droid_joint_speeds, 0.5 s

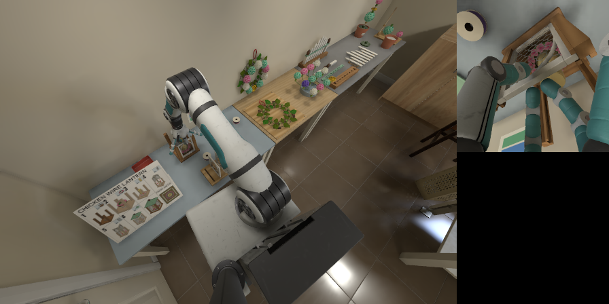R joints -7 61 84 0 35 -1, 652 75 182, 0 0 -100, 99 13 0, 19, tips 0 -18 147, 108 -35 134, 10 14 147, -10 14 147, -110 -36 132. Torso joints 897. Base. Camera 1 152 1066, 43 -27 -86, -53 -85 0

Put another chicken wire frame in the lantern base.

[0.03, -0.29, 0.36, -0.01, -0.07, -0.48, 0.82, 0.000, -0.007, 0.000, 0.006, -0.001, -0.007, 0.003, 0.002, 0.000, -0.004, 0.005, 0.000, 0.002, 0.000, 0.003, 0.000, 0.000, 0.000, 0.000]
